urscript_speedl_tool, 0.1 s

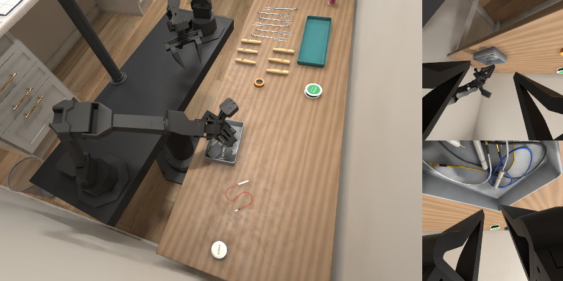R -2 744 434, 49 77 40, -62 -1 79, 26. L -146 650 694, 29 63 -72, 93 0 38, 66. Camera 818, -9 88 46, 99 11 0

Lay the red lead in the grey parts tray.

speedl(in_tool([-0.006, -0.111, -0.106, 0.05, -0.23, 0.05]), a=5) # right
rq_move(155) # right
speedl(in_tool([0.000, 0.000, 0.000, 0.00, 0.00, 0.00]), a=5) # left
rq_move(0) # left
